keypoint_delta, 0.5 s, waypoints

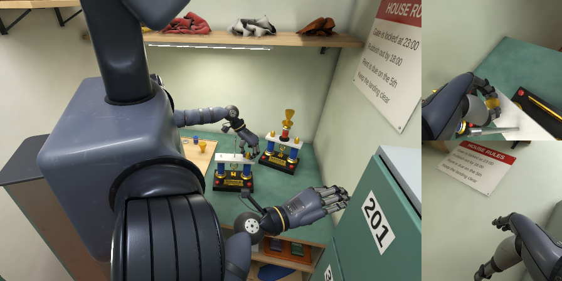R 292 464 379, 81 54 22, 52 -84 14, 96, tips 15 -12 123, 21 106 124, 4 106 125, -13 107 122, -28 104 102. L 170 635 824, -1 100 1, -88 -1 47, 17, tips 18 -32 124, 24 -63 124, 6 -64 124, -10 -40 62, -21 -39 56. Base. Camera 1602, -1 55 83, 100 1 0

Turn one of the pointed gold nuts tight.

R501500500500501500500501500t500500500i500500500m500500500r500500500l500500500 L502499501530501503472500495t498486495i499505498m499508497r500499496l500499497 B500500500
